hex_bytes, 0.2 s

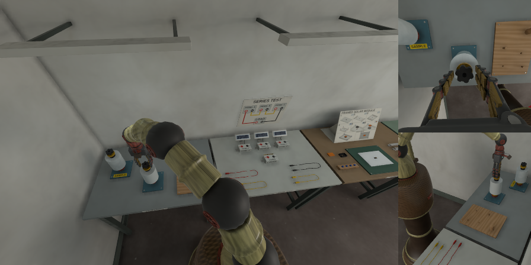R -341 843 521, 0 100 0, 99 0 13, 59. Camera 1102, 0 73 69, 100 -1 0

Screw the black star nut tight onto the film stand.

7FE7FB8067F98087DBB9E
